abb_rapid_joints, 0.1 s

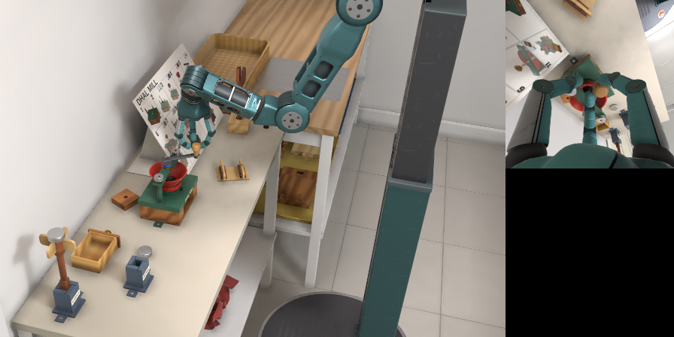R joints -11 16 97 -39 -100 -116, 484 9 194, -1 0 -100, -42 91 0, 28, tips 0 -21 152, 21 12 152, -19 11 152. Torso joints 835. Base. Camera -31 1494 1229, 18 -79 -58, -97 -25 4
MoveAbsJ [-10.9,16.4,97.3,-39.2,-100.0,-116.0], vmax, fine, tool0;
g_MoveTo 28.1;
Set_thumb [0.0,-21.3,152.0];
Set_index [20.9,12.1,152.5];
Set_middle [-18.7,10.8,152.1];
Set_torso [834.7];
Set_base [0.0,0.0,0.0];

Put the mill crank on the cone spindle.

MoveAbsJ [-8.8,19.9,91.7,-38.0,-95.5,-117.8], vmax, fine, tool0;
g_MoveTo 26.3;
Set_thumb [0.0,-21.2,152.0];
Set_index [18.7,10.2,151.7];
Set_middle [-18.1,10.9,151.8];
